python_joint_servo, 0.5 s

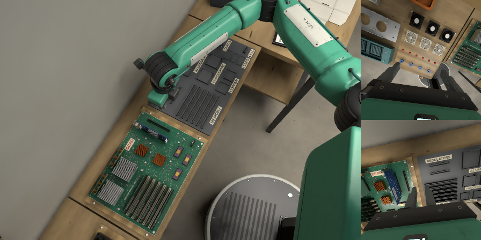R joints 77 53 -84 108 -99 88 -112, 555 -267 97, 0 0 -100, -23 -97 0, 21. L joints 91 65 -82 115 94 -98 51, 511 333 224, 0 0 -100, 0 -100 0, 110. Torso joints 638. Base. Camera 399 97 981, 10 -33 -94, -96 -27 0
right.servo_j([1.348, 0.922, -1.469, 1.882, -1.728, 1.541, -1.955])
right.gripper.move(0.021)
left.servo_j([1.584, 1.129, -1.427, 2.007, 1.641, -1.709, 0.884])
left.gripper.move(0.110)
torso.move(0.638)
base.move(0.000, 0.000, 0.000)

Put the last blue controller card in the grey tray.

right.servo_j([1.344, 0.696, -1.474, 1.795, -1.757, 1.558, -1.821])
left.servo_j([1.584, 1.129, -1.426, 2.009, 1.641, -1.709, 0.885])
